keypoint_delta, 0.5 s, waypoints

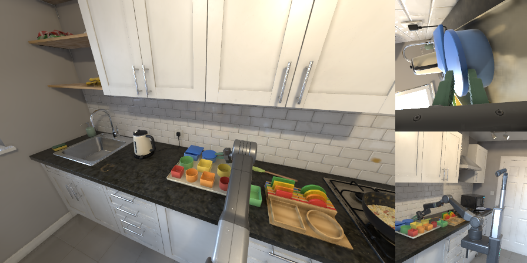R 155 605 887, -81 34 48, 29 94 -17, 20. Base. Camera 691, 0 40 91, 100 0 0

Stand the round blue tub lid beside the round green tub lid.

R494474503
